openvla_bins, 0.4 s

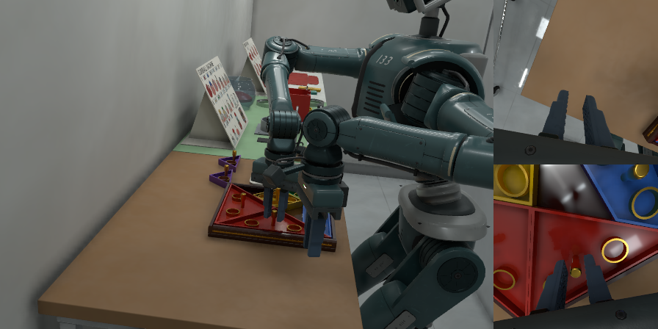R 62 112 1154, -8 95 31, 87 22 -44, 22. L 111 137 862, -7 94 32, -13 -33 94, 20. Base. Camera 517, 8 -94 -32

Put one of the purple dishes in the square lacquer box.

130 105 122 128 128 128 66 128 128 128 128 128 128 47 128 128 128
